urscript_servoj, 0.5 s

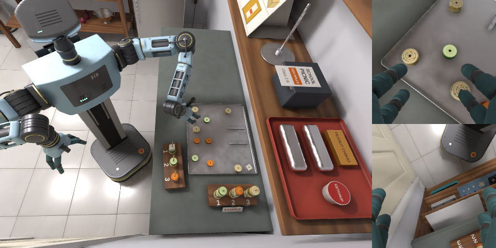R joints 143 70 -117 139 -61 93 132, 302 -219 273, 0 0 -100, -39 92 0, 112, tips 19 -66 131, 19 66 131, -19 66 131, -19 -66 131. L joints 112 55 -131 120 -113 97 57, 420 366 121, 8 64 -76, 99 -12 0, 64, tips 19 40 132, 19 -40 131, -19 -40 131, -19 40 131. Torso joints 737. Base. Camera 765 -105 1027, -31 38 -87, 68 73 8
servoj([2.4977, 1.2191, -2.0334, 2.4173, -1.0609, 1.6312, 2.3121]) # right
rq_move(0) # right
set_thumb([0.019, -0.066, 0.131]) # right
set_index([0.019, 0.066, 0.131]) # right
set_middle([-0.019, 0.066, 0.131]) # right
set_ring([-0.019, -0.066, 0.131]) # right
servoj([1.9567, 0.9568, -2.2933, 2.0859, -1.9745, 1.6958, 1.0006]) # left
rq_move(110) # left
set_thumb([0.019, 0.040, 0.132]) # left
set_index([0.019, -0.040, 0.131]) # left
set_middle([-0.019, -0.040, 0.131]) # left
set_ring([-0.019, 0.040, 0.131]) # left
set_torso([0.737])
set_base([0.000, 0.000, 0.0000])

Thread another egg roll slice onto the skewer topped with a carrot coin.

servoj([2.4972, 1.2182, -2.0339, 2.4165, -1.0618, 1.6315, 2.3118]) # right
servoj([1.7351, 1.2283, -2.2318, 1.9881, -2.1289, 1.6765, 1.0214]) # left
rq_move(109) # left
set_index([0.019, -0.040, 0.132]) # left
set_ring([-0.019, 0.040, 0.132]) # left
set_base([0.000, 0.000, 0.0004])
